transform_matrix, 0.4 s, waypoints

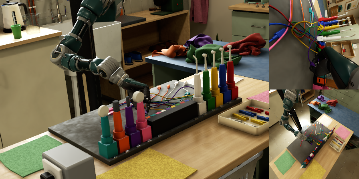R 303 -595 57, 25 -52 -82, 92 39 3, 3, tips 15 33 124, 16 59 125, 6 44 65, -10 41 57, -22 41 52. Base. Camera 584 -2125 710, -19 92 -34, 98 17 -8
matrix: -0.303 0.920 0.248 0.303 0.759 0.390 -0.521 -0.595 -0.576 0.030 -0.817 0.057; gripper: 0.003; thumb: 0.015 0.033 0.124; index: 0.016 0.059 0.125; middle: 0.006 0.044 0.065; ring: -0.010 0.041 0.057; little: -0.022 0.041 0.052
base: 0.000 0.000 0.000

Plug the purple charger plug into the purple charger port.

matrix: -0.511 0.770 0.381 0.326 0.638 0.637 -0.432 -0.595 -0.575 0.022 -0.818 0.083; gripper: 0.000; thumb: 0.018 0.058 0.114; index: 0.020 0.034 0.114; middle: 0.006 0.045 0.063; ring: -0.010 0.042 0.056; little: -0.021 0.041 0.052
